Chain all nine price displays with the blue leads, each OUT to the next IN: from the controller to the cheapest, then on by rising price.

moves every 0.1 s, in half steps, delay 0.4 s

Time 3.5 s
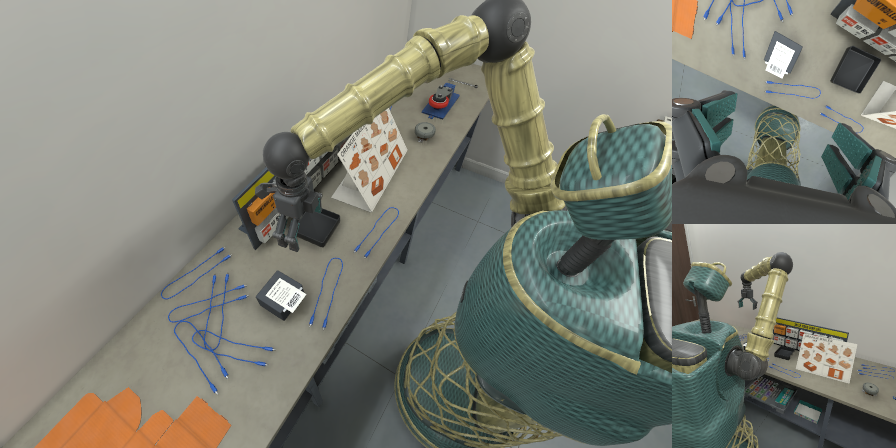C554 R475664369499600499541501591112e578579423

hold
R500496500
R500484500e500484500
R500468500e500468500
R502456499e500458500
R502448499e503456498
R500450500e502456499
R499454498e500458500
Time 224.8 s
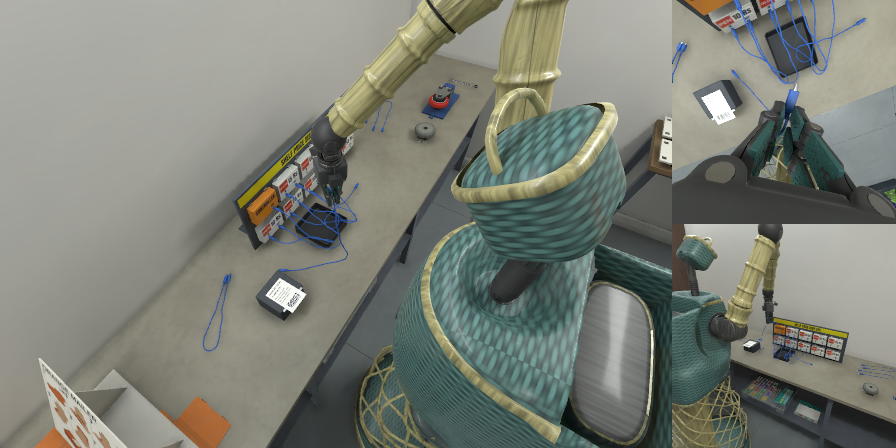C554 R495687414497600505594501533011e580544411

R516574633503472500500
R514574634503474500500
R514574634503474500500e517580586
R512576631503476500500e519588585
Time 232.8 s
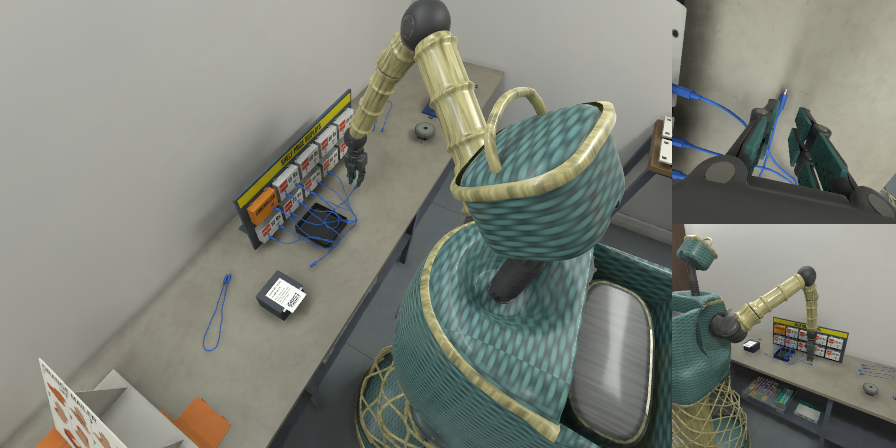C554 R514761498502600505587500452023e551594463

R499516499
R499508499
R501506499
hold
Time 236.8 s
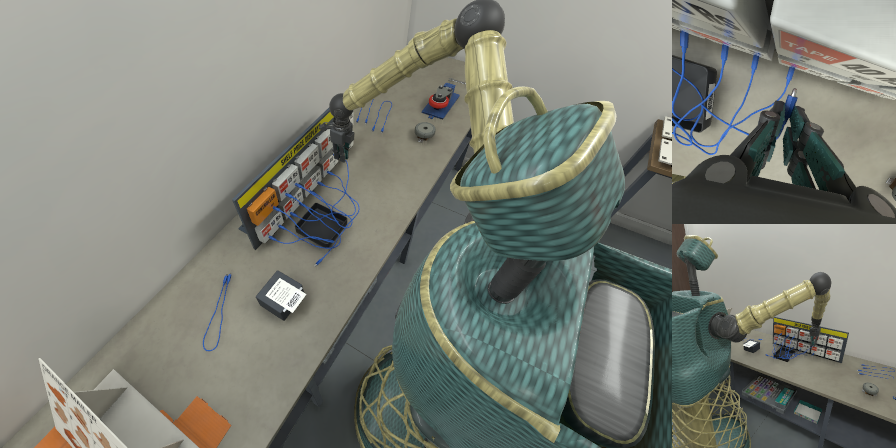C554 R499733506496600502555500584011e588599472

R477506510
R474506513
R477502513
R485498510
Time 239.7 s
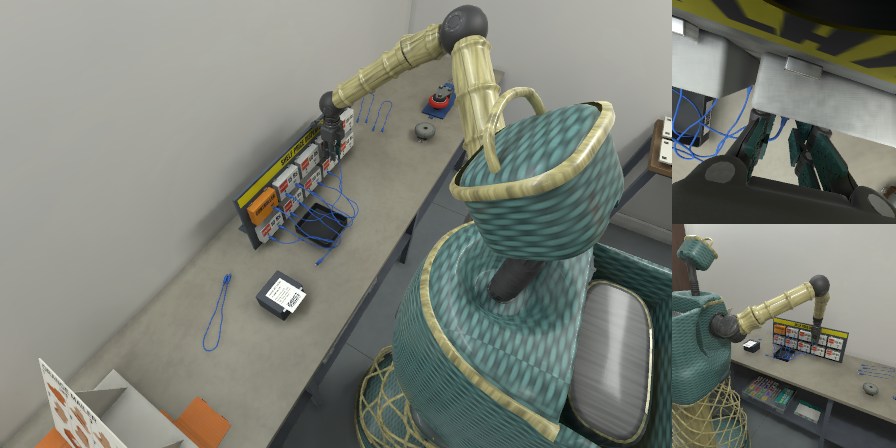C554 R490735512496600502555500584026e580603474

hold
R507494493500500500508
R516484488
R531468478
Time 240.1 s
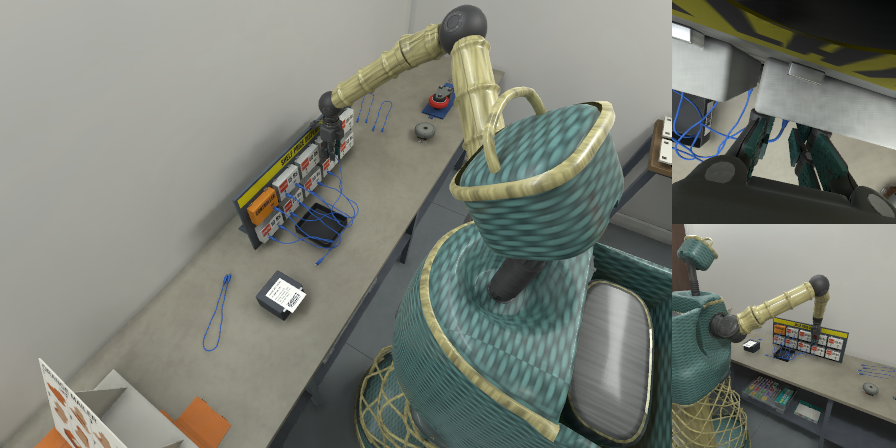C554 R490734511496600502555500584026e579603474

R545454466e558468484
R551444446500502500500e567456476
R548440425500504500500e560444465
R526448402499508499500e530438458
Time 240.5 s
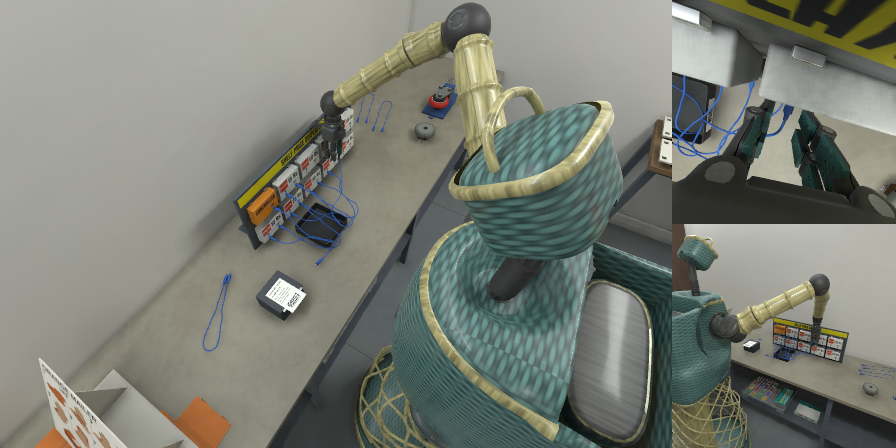C554 R492732510496600502555500584034e581602473

R498462387500512497500e494440457
R473480382500514497500
R456494384499516499500
R445506389497518500500e413460465
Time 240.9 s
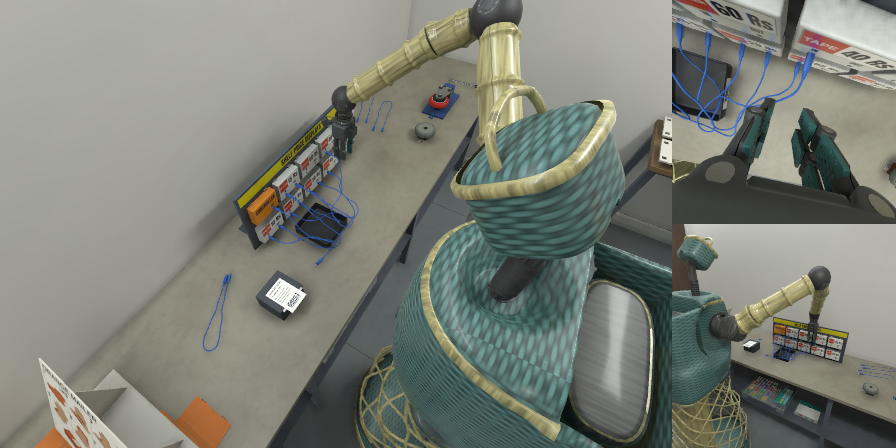C554 R502721497495600503556500583034e594592468

R439512391497518500500e404470464
R436512391497518500500e398472460
R433512388497520500500e392474451
R433512388497520500500e393476445
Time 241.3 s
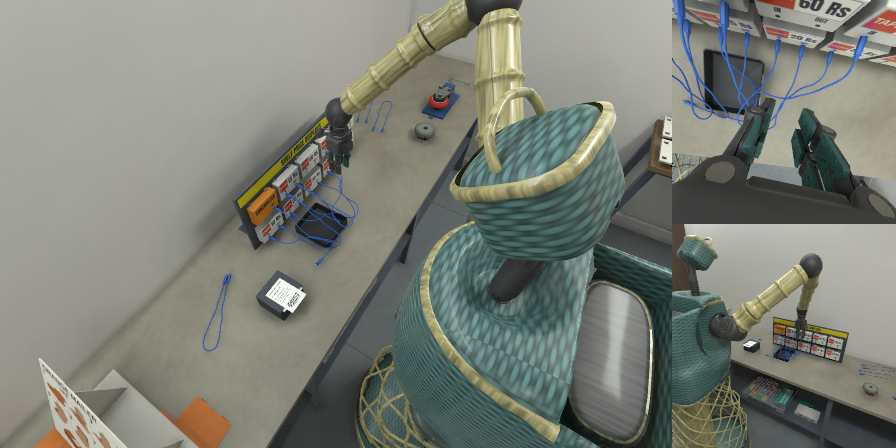C554 R496717473497600504565500576034e587579458

R435512387499522501500e396480440
R436512388499522501500e398484436
R437512390497522500500e399488432
R436512388497524500500e404492430
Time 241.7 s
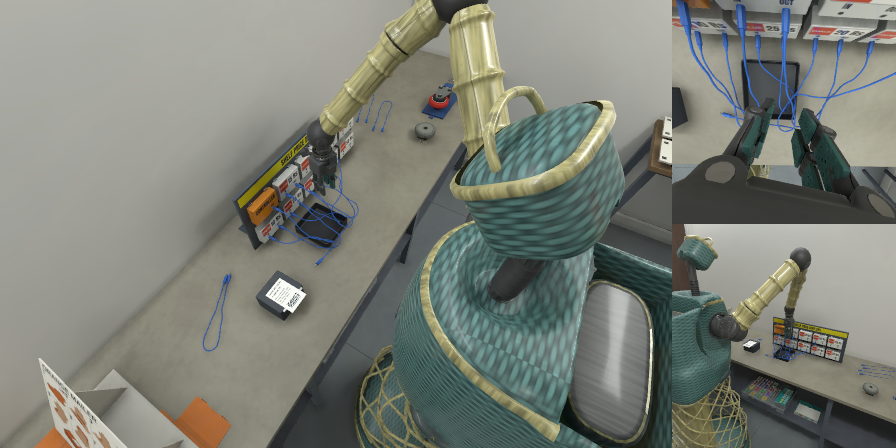C554 R482720450498600503575500566034e565572449

R434512390499524501500e408496426
R434514390499522501500e414500424
R437512390497522500500e418504423
R437512390497524500500e423506422
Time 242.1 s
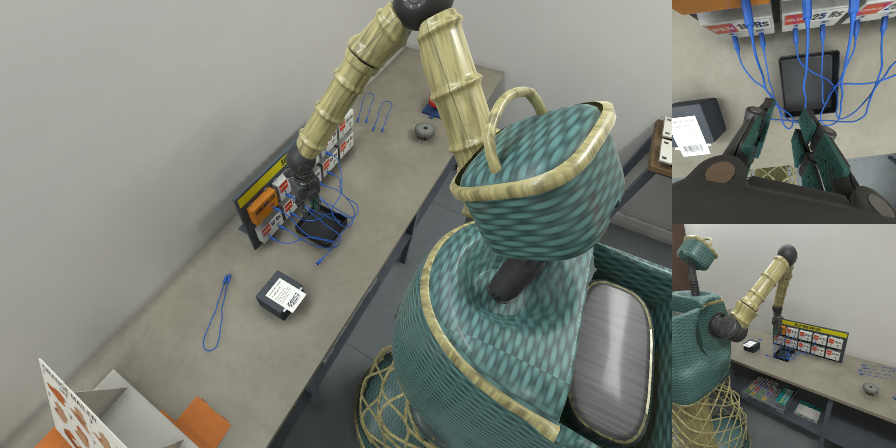C554 R469722427499600503585499552034e542568434

R436512391499524501500e427508420
R431514392497522503500
R427516399497522503500
R414520415499522501500
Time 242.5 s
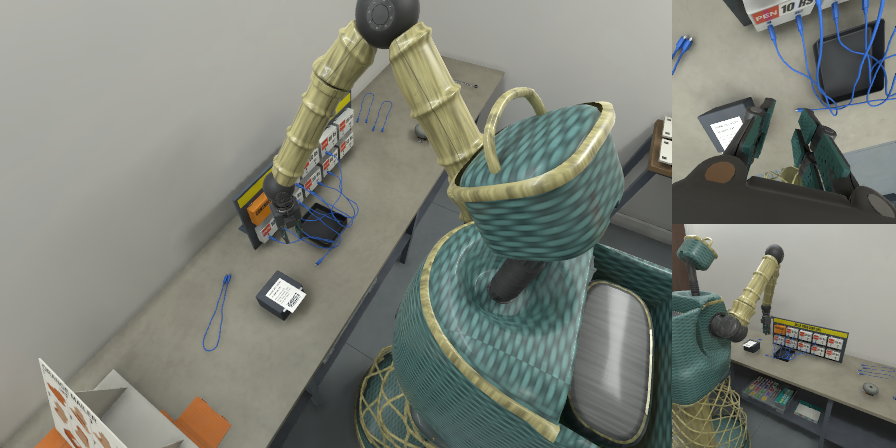C554 R456725404500600502593499537034e523567417

R402526437497522500500e432548456
R391532471497520500500e434564486
R389536507499518501500e439570506
R391538537499518501500e445574519
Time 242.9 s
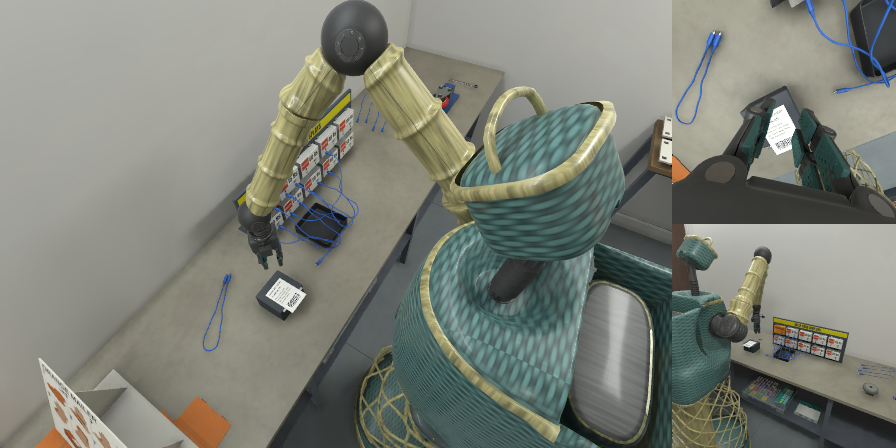C554 R441728383500600502598500521034e507570399

R399540555499518501500e452578527
R407548561500516503500e454582530
R416558559500514503500
R433566546500510503500
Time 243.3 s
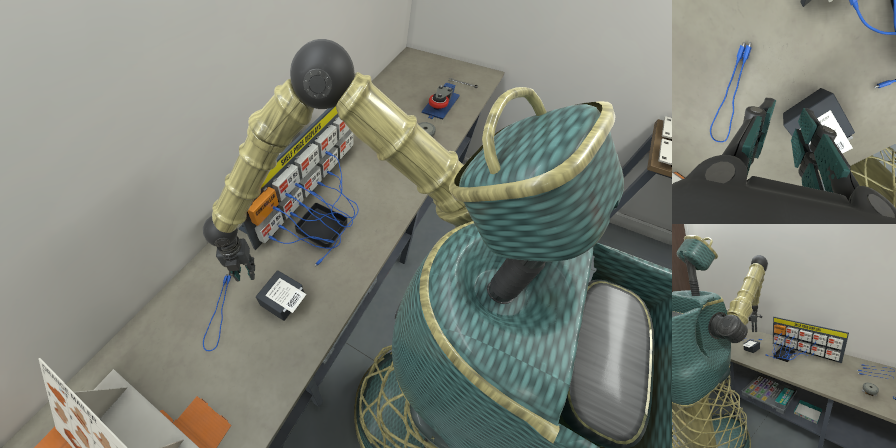C554 R418734379501600501600499506034e493582393

R454570533500508503500
R475564520500506503500
R491554511
R500538506
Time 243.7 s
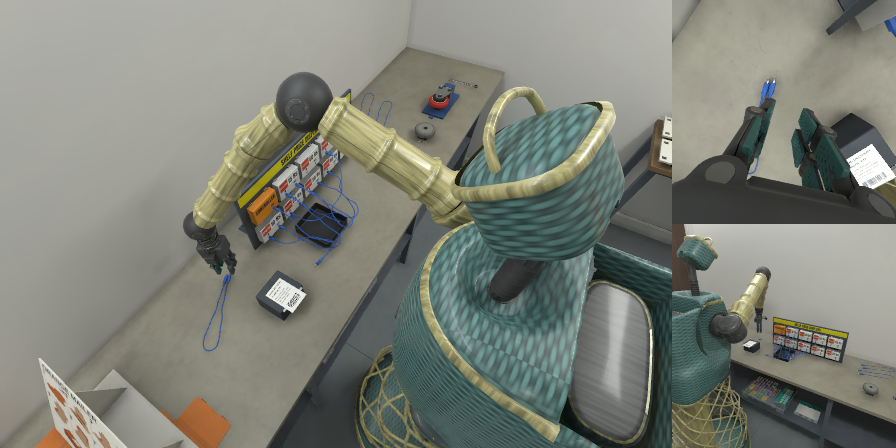C554 R398745391501600500600499495034e482600399

R501524501
R500510500
hold
R500500500
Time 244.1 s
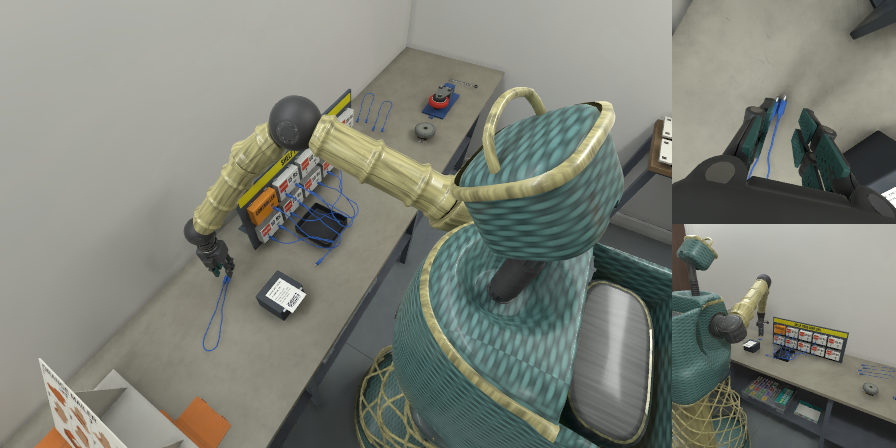C554 R394758394500600499600499491034e476613400

hold
hold
hold
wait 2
R501500501
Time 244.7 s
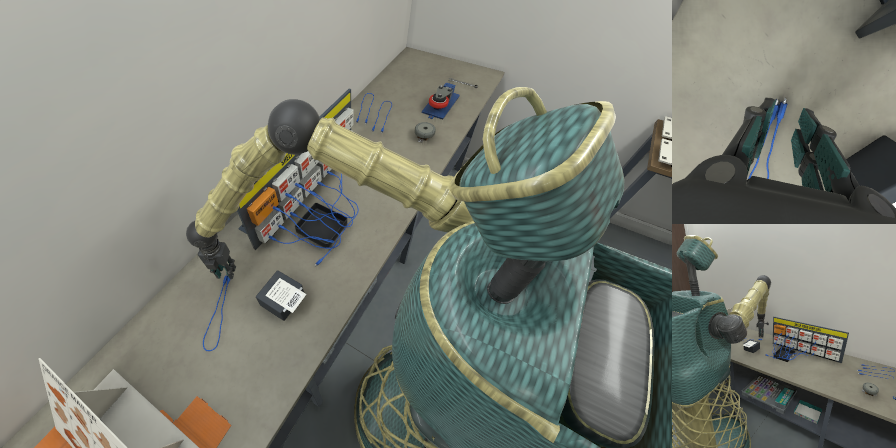C554 R394761394500600500600500491034e475615400

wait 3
R500502506500500500481
R501506513e501508513
R501514528e503514521
R502518538e501520526
R500524543e501524526
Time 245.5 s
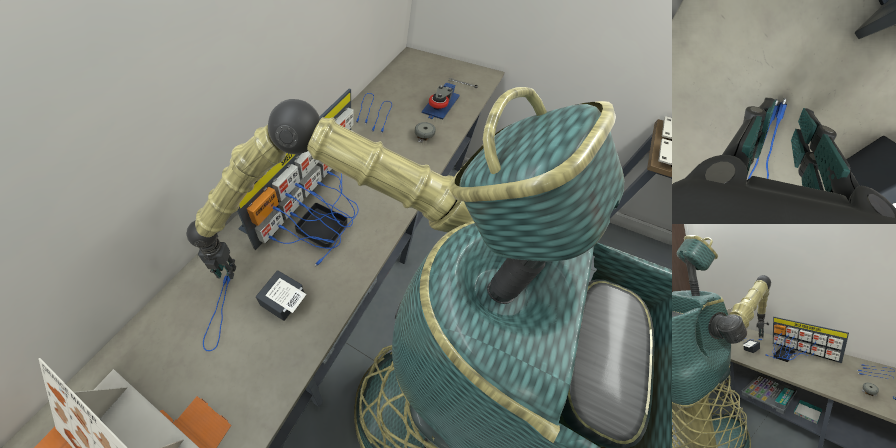C554 R394761395500600500600500491034e475615400

R500528540e500526524
R501532528e496528517
R500530516e495524510
R500524503e494518500
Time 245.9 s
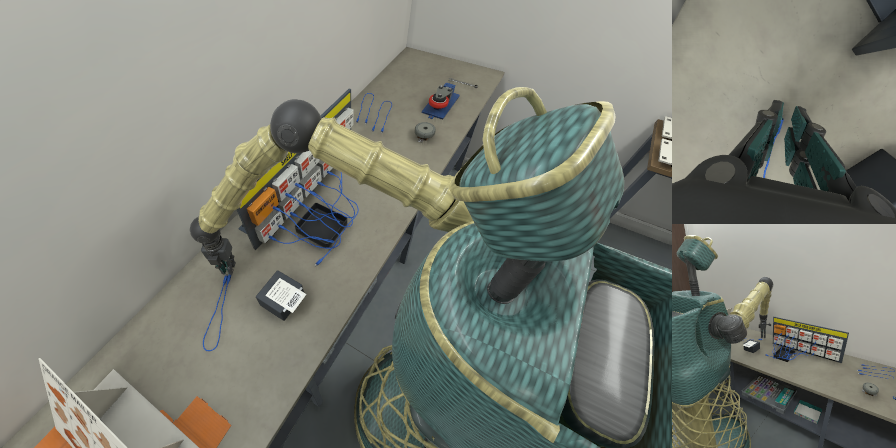C554 R394764401500600500600500491015e475618404

R500514500e496512498
R500506500e499506501
R500504500
R499502493
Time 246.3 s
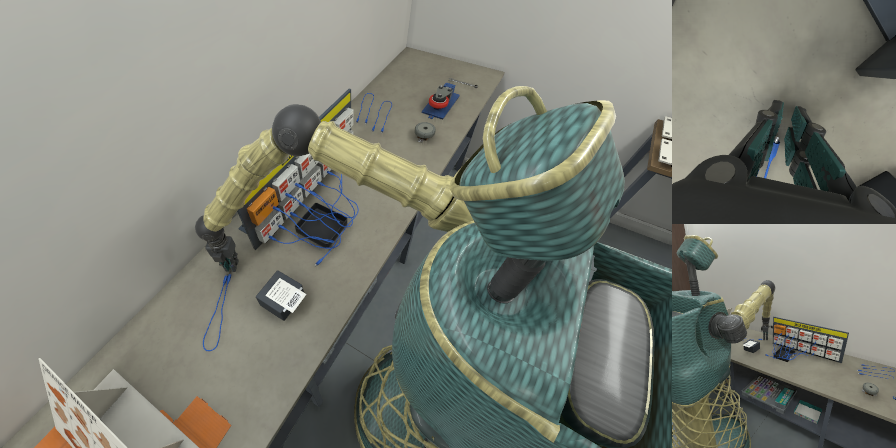C554 R394771406500600499600500491015e475624408

R499500487
R499500490
hold
hold
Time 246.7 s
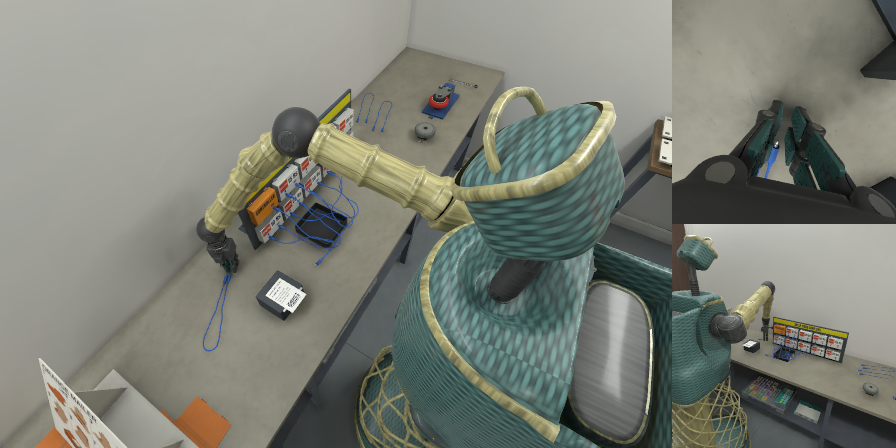C554 R394772406500600500600500491015e474626408

R500500500500500500485
hold
hold
R500498500
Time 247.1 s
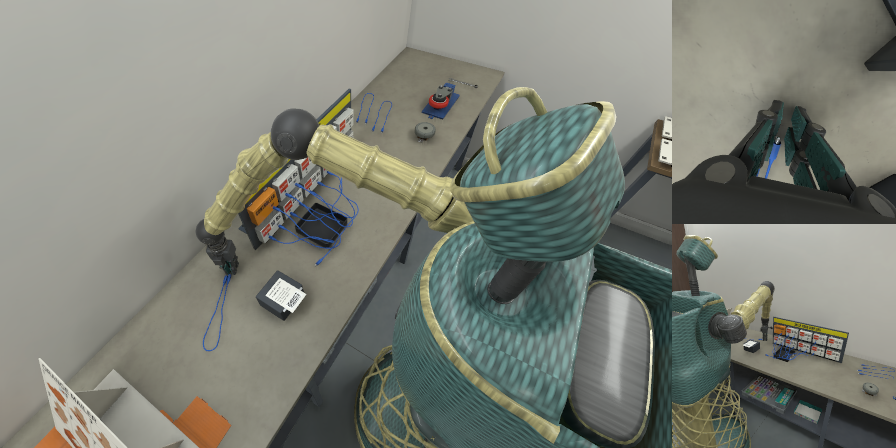C554 R394772405500600500600500491015e474626407

hold
hold
hold
R506500500
R513498502500504500500
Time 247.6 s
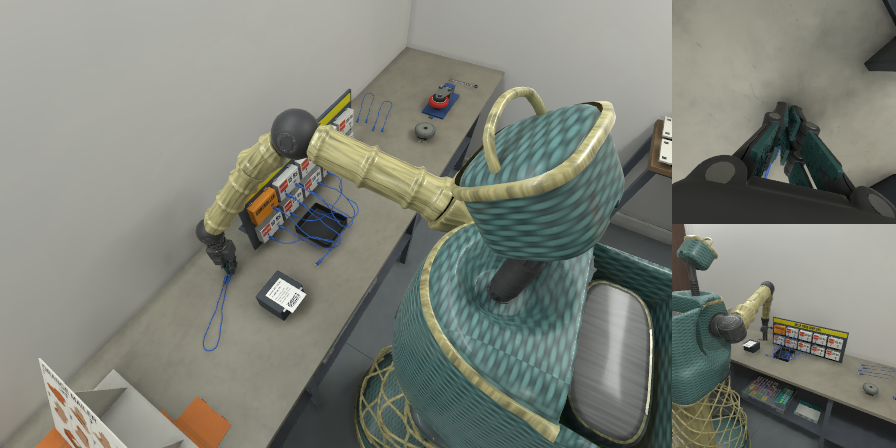C554 R394772405500600500600500491004e474626407

R522496504500510500500
R531496505500514500500
R535498504500518500500
R535500501500518500500
R533500498501516499500
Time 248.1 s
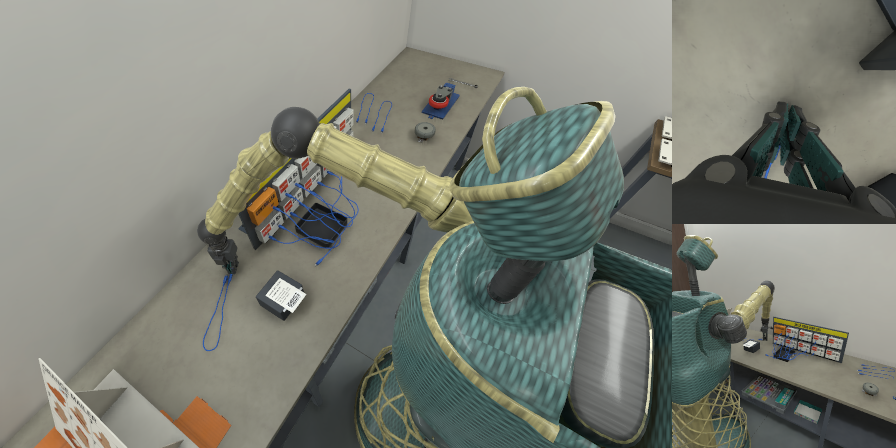C554 R396772405500600500599500489004e474625407

R530500498501514499500
R521500497
R511500498500504500500
R504502499
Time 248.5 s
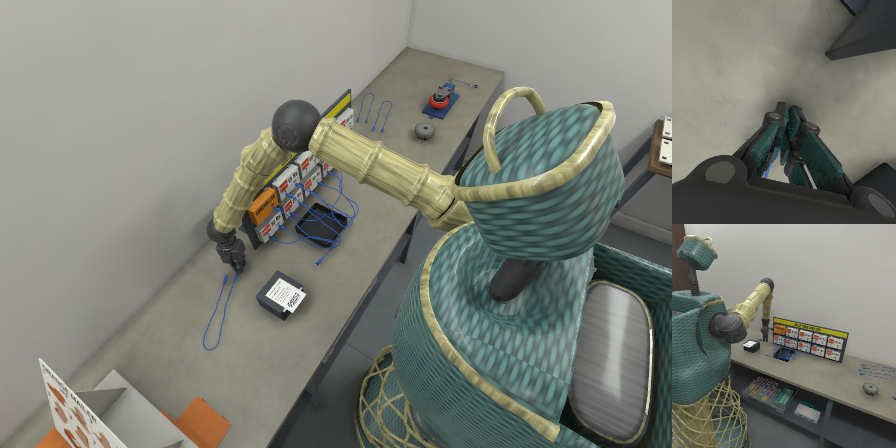C554 R403772406499600500597501477004e476620406

R501502499500500500516
hold
hold
hold
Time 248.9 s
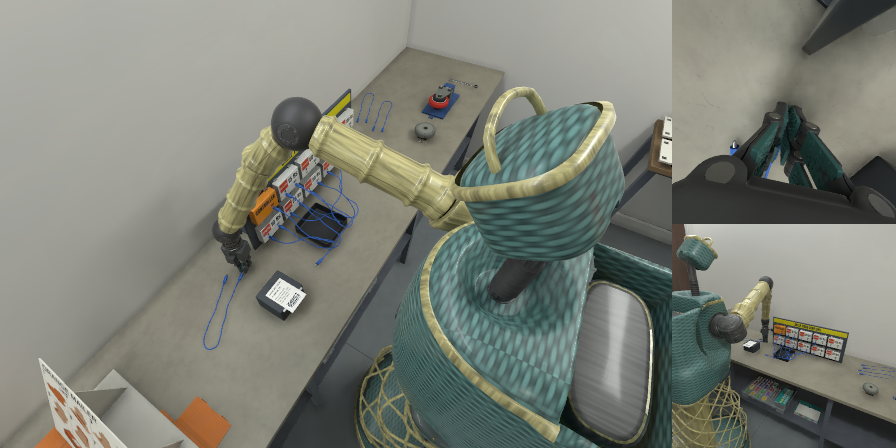C554 R407772405500600500596501471004e476617404

hold
hold
R500490500500500500512
R499476499e508486506
R498458489501500499500
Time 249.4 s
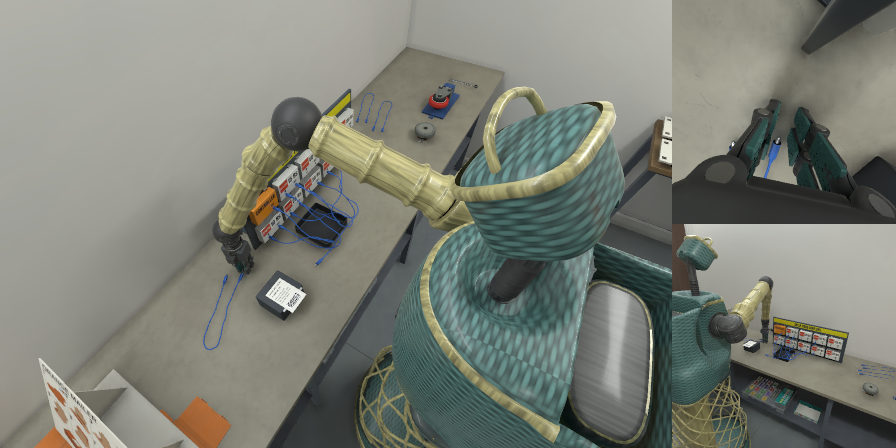C554 R407772405500600500596500471022e476617404

R497448476503500497500
R493460453504502499500
R490480434507500499500
R491494436506500498500
R492498446504500499500e487498452
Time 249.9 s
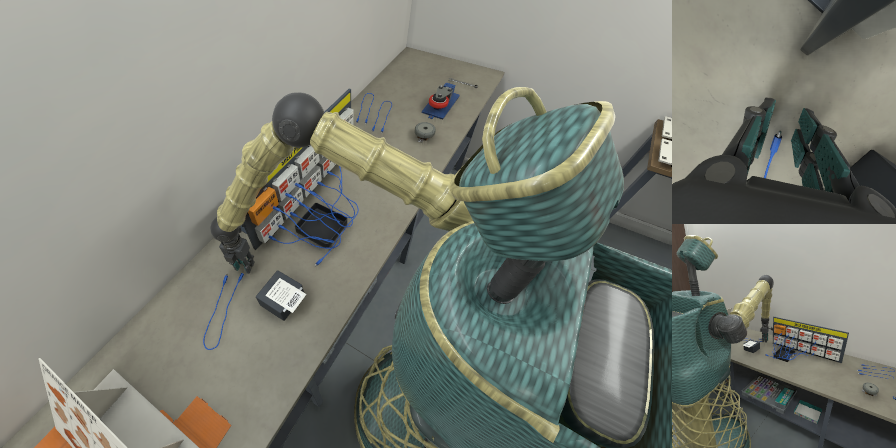C554 R407767404500600501596500472034e477613404

R495498464
R497498476501500499500
hold
R498500494
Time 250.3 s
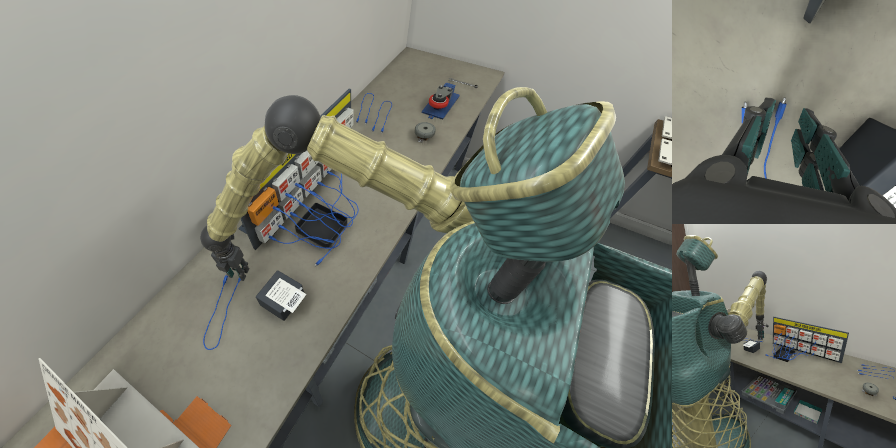C554 R405762392501600505596500471034e475608391

hold
hold
hold
hold
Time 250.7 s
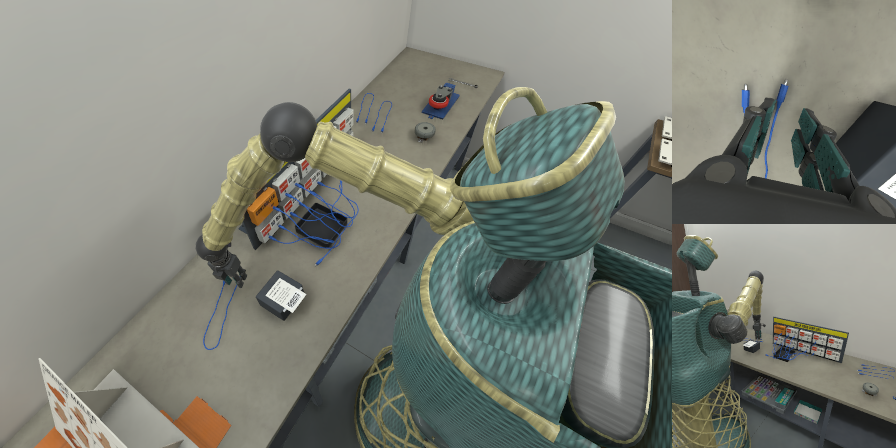C554 R404761387502600506596500471034e474608386

R499506501500500500489
R494512502
R491524505
R488534505
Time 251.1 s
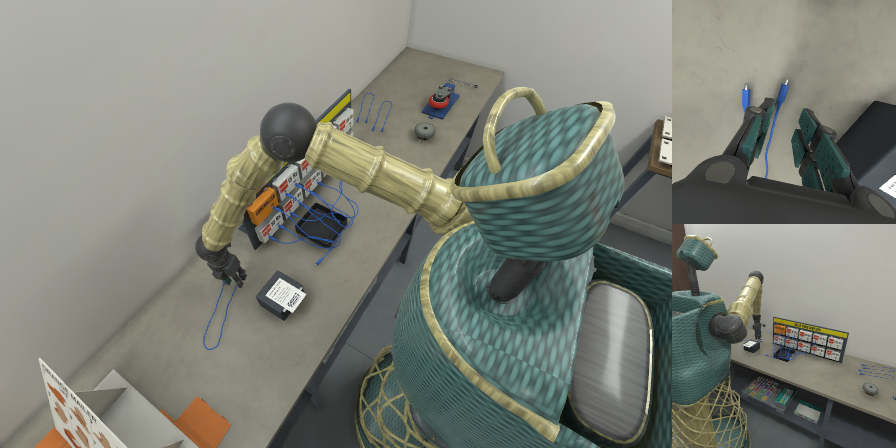C554 R404761387502600506596500471034e474608386

R494538502
R497532503
R500522500
R500512500
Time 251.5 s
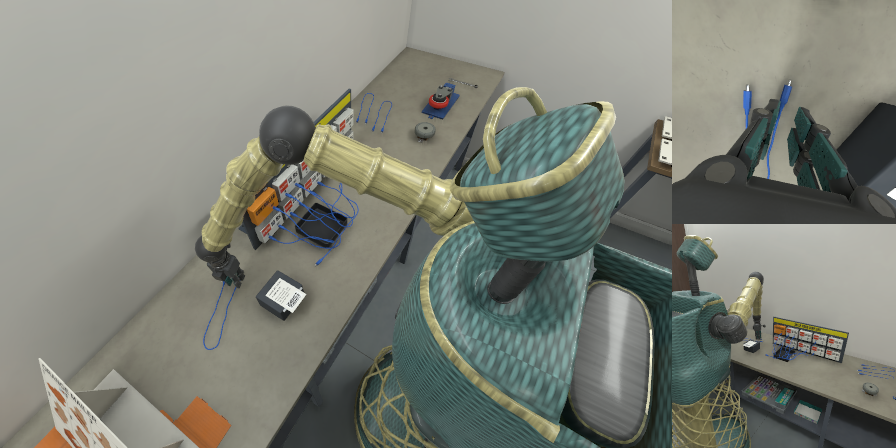C554 R403764387502600506596500471023e473611386

R500508500
R500506500
hold
R501506499500500500490
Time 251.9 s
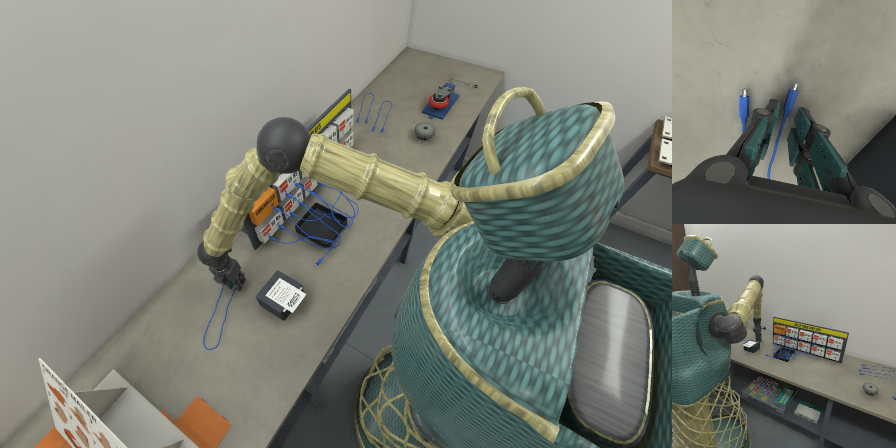C554 R402771388502600506596500471023e470617386

R501506499500500500490
R501506499500500500490
R500504500500500500486
hold
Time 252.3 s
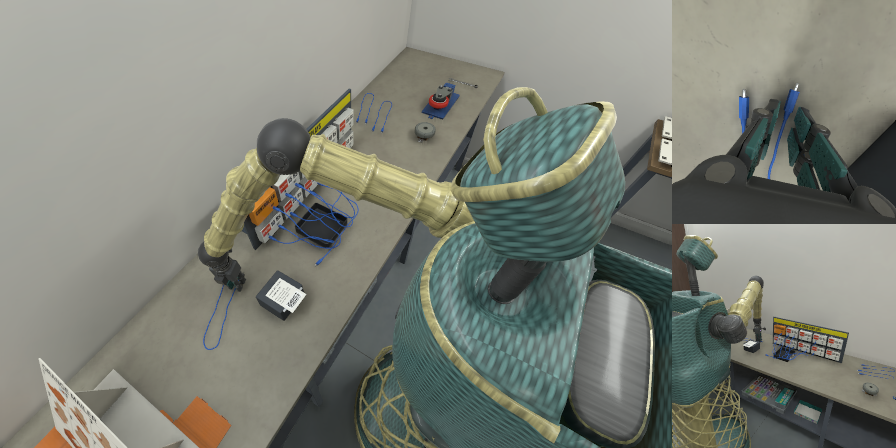C554 R402772388502600506596500471023e470617386

hold
hold
hold
R500492500
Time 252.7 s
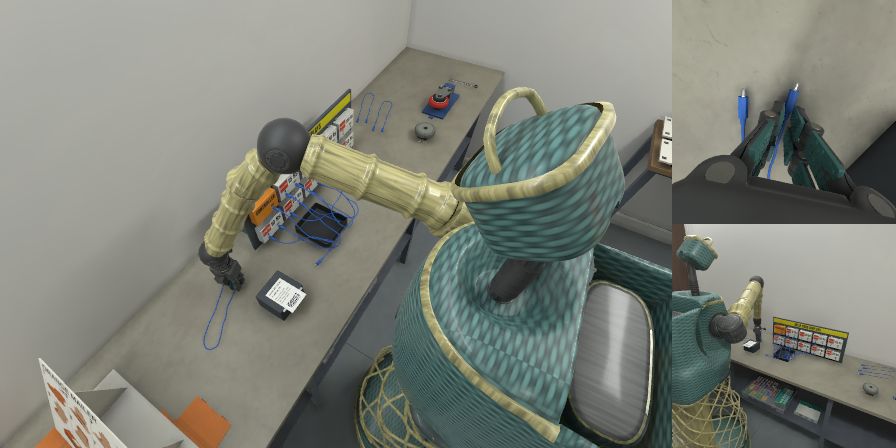C554 R402772388501600506596500471011e470617387

R500478500
R500450500e517464507
R500424500500498500500e525446507
R501396499500492500500e536426508
R502378496500488500500e545416508
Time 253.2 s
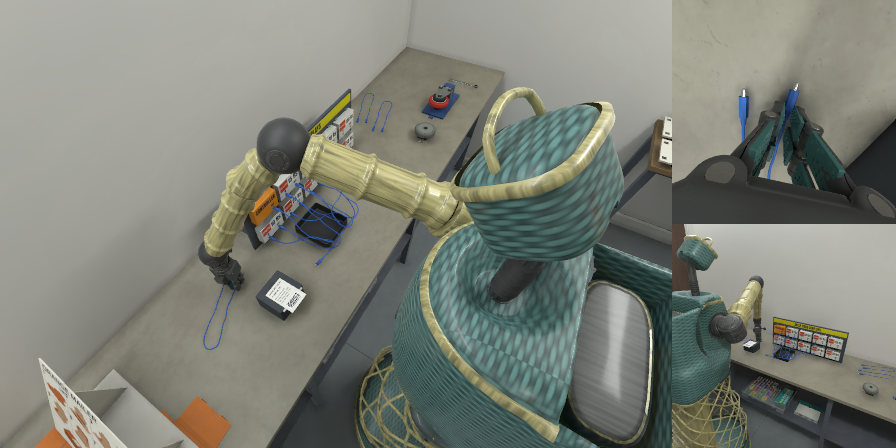C554 R402771388501600506596500471011e470617386

R500366494500486497500e552416510
R500364494500484497500e554420513
R500362494499480499500
R499362493499478499500
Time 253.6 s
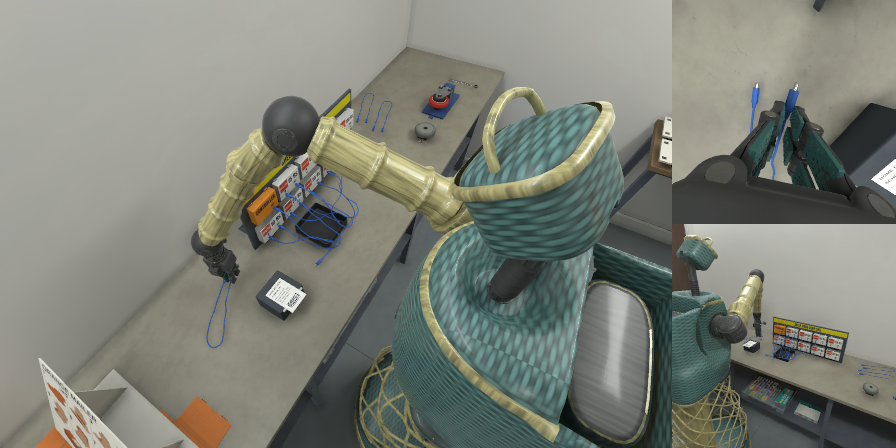C554 R402753388500600506597501475011e476605387

R501362492499478499500e559434512
R501362489499478499500e559440515
R501362492500476500500e557444516
R502364493501476499500e556450515
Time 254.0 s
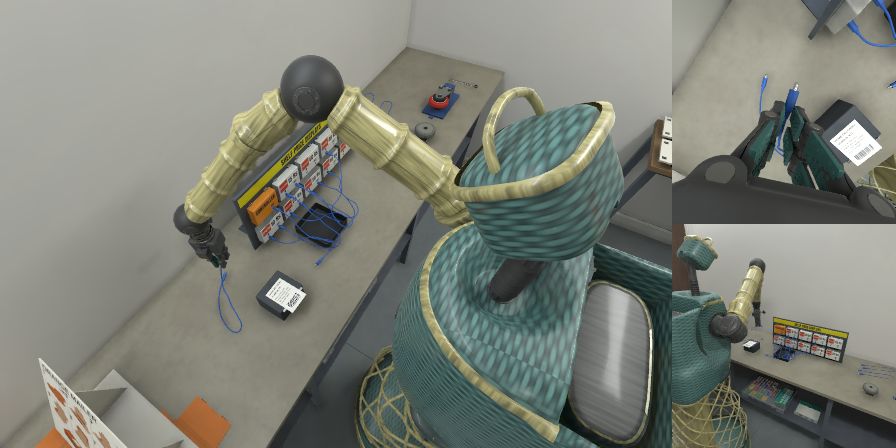C554 R402724386500600506599501488011e488587389

R503364492500476497500
R503362492499476499500
R505362493499476499500e552462513
R506362495499476499500e547468514
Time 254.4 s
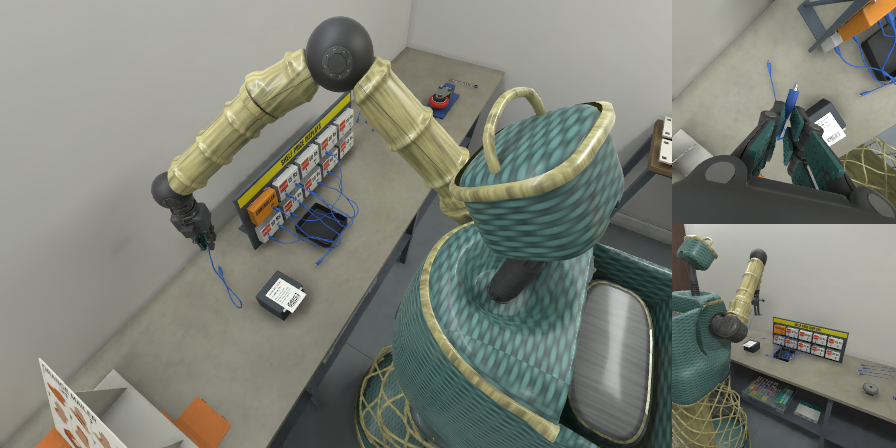C554 R402694384499600506600501505011e501573392

R507364496500478500500e545472511
R509364498500480500500e543474507
R510368496499480499500e537476502
R510372496499482499500e533478501
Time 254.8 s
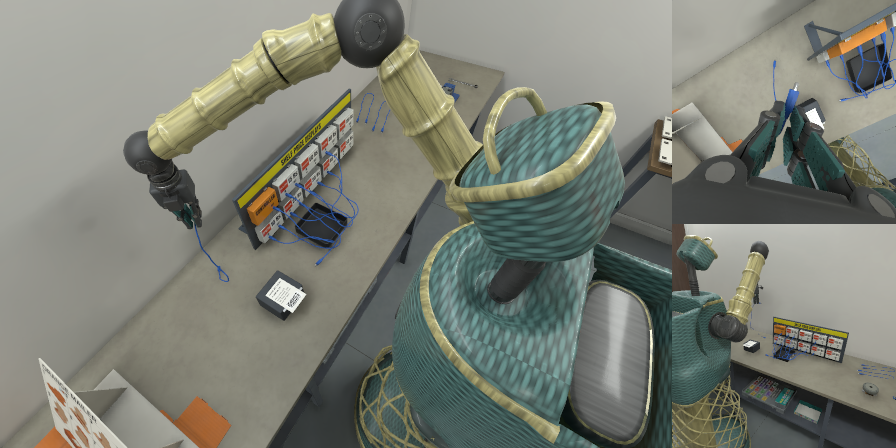C554 R403665382498600506597500523011e513564394

R511386498501486499500e526484499
R510402499501490499500
R507422499500492500500
R506440498500494500500
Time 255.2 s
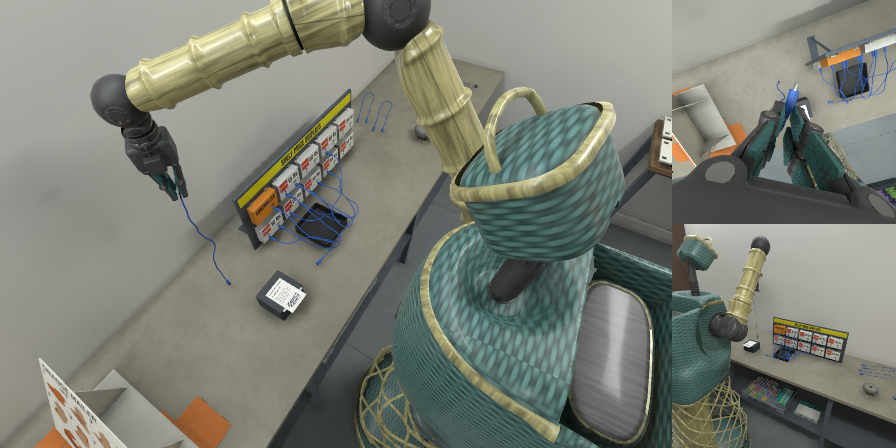C554 R405635382497600505593501538011e522558396

R504462499
R503476500
R504490504499498499500
R511498512
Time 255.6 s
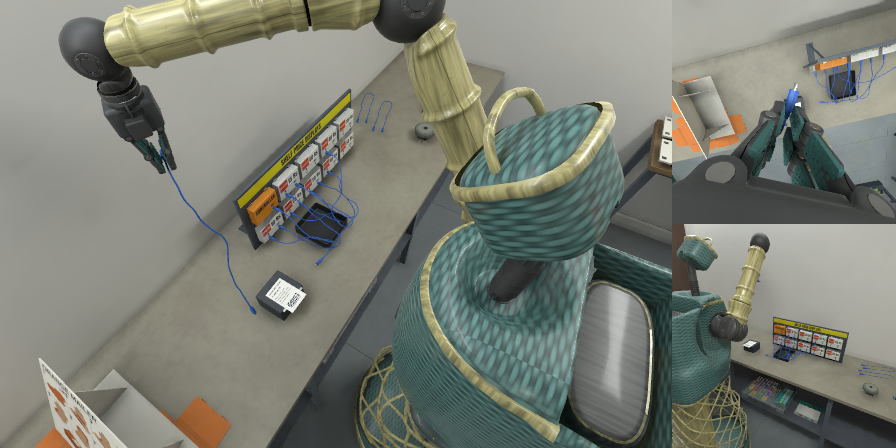C554 R408616382497600505589500545011e527554395

R524502521
R538502533e538490531
R553504544500498500500e551488540
R563506556e562488546
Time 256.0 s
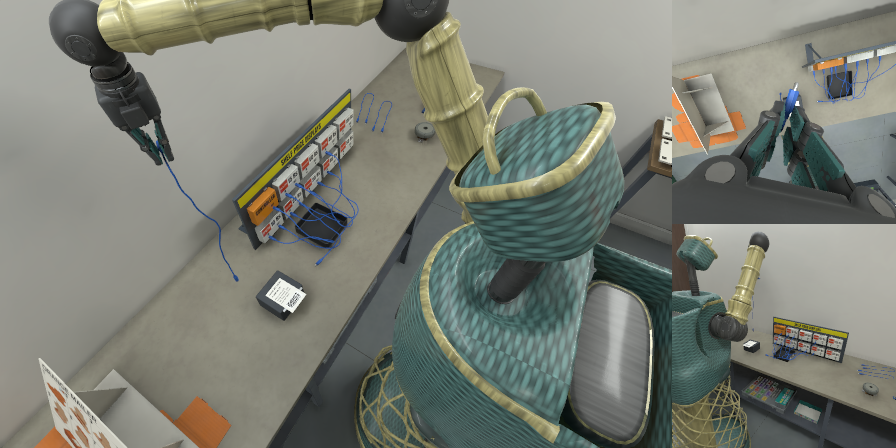C554 R409611382498600505589500546011e528553394

R574508568500498500500e575488551
R582506574500496500500e583490555
R587506578501496499500e586496555
R589506579501496499500e586500555
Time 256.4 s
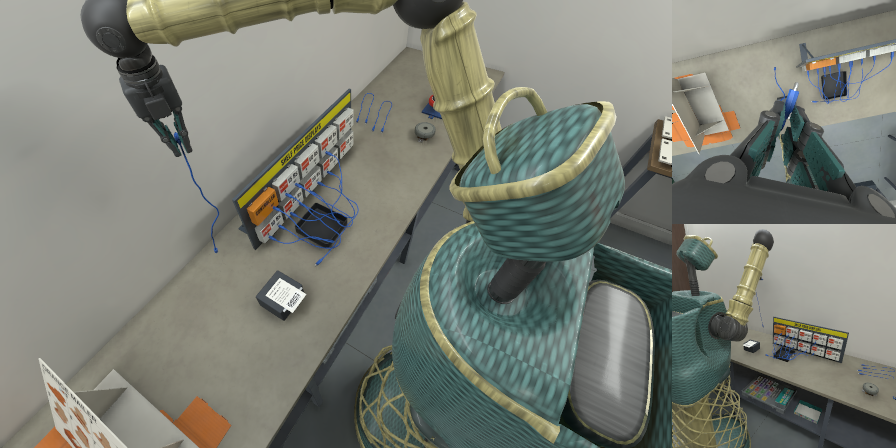C554 R418612390497600505588500547011e536551400

R587508578500494497500e587504554
R587508578500494497500e586508552
R586508579501496499500e588512551
R586508579500496500500e586516549
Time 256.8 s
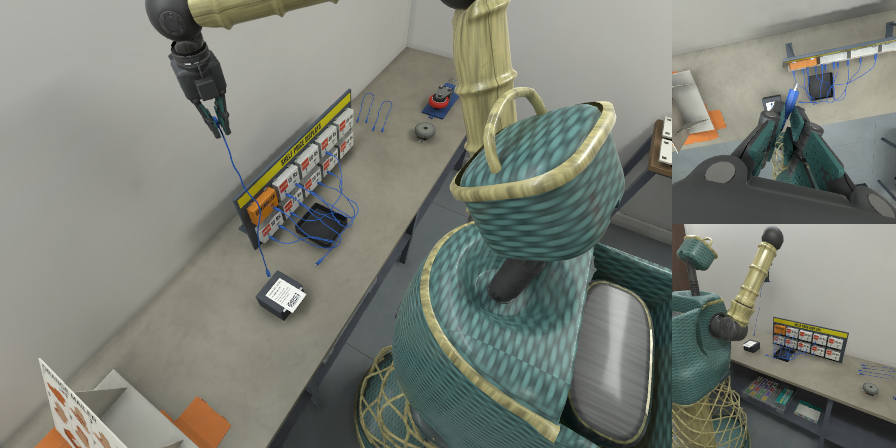C554 R435614406497600505587501549011e554550412

R587506578500494500500e588520548
R587506578501494499500e586526546
R587508578500494497500e584530543
R586508579500494497500e582532542
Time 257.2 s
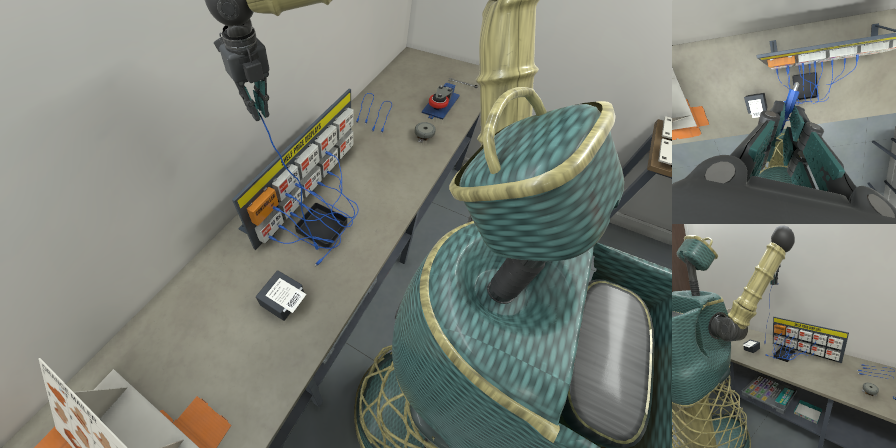C554 R454616423496600505585501553011e573551423

R586506579501494499500e584536541
R582506572501494499500e578542540
R553504544e548530527
R517500517
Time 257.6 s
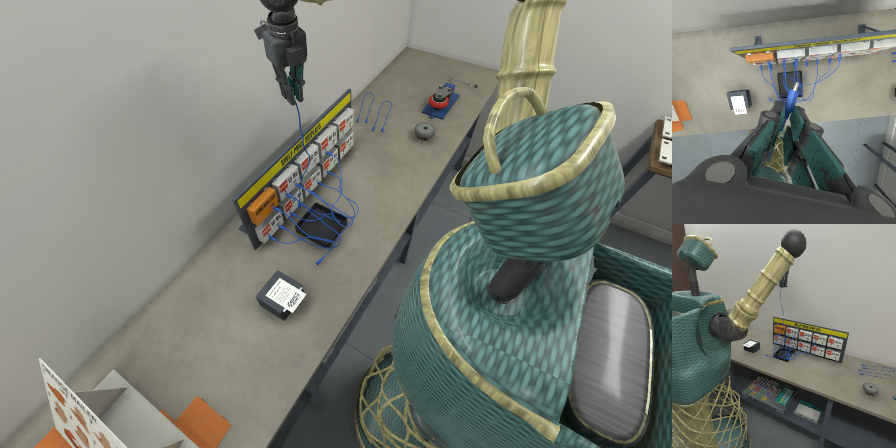C554 R473619440496600504582501557011e592557434

hold
R495498494
hold
R503498500
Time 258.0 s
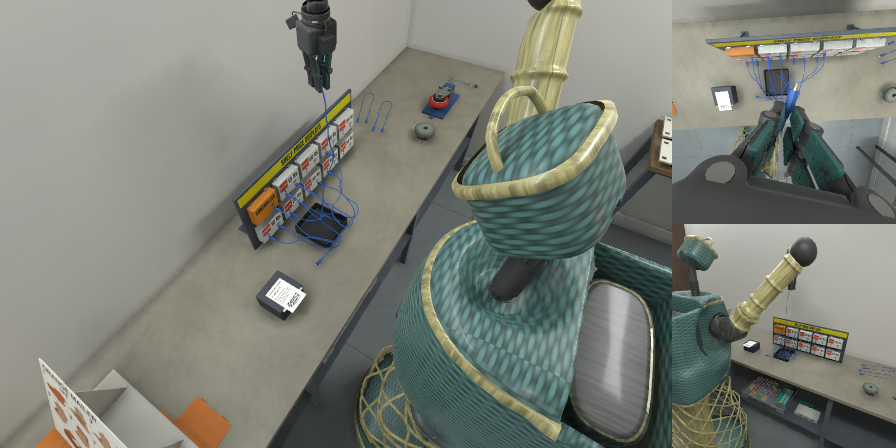C554 R487620453496600504580501560011e608565442

hold
hold
hold
hold
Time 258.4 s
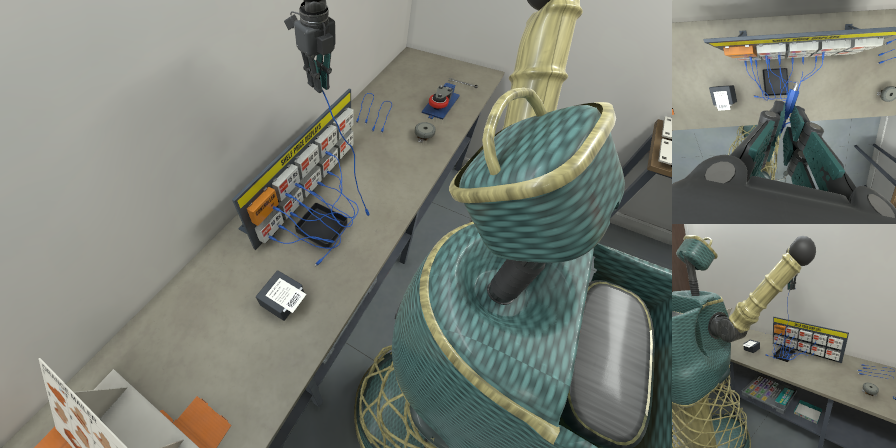C554 R487620452497600505580500560011e608565442

R501498499
hold
hold
hold
